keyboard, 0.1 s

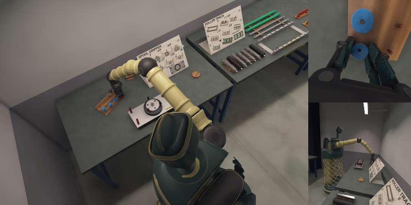R -447 1400 1041, 0 100 1, -67 -1 74, 37. Base. Camera 2289, -9 83 55, 99 11 0

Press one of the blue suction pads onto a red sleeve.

> w1 x10
